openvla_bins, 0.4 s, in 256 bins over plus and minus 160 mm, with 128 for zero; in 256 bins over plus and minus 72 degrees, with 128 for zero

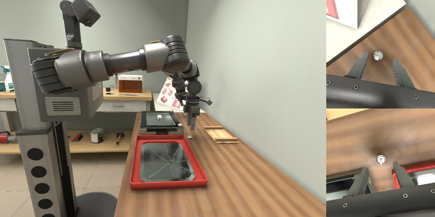R 148 92 816, -4 96 26, 11 26 -96, 54. L 177 -25 1209, 32 76 56, 70 20 -68, 54. Base. Camera 366, 4 -97 -26

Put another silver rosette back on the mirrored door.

127 137 130 128 128 128 126 131 141 134 128 122 127 126 128 128 128
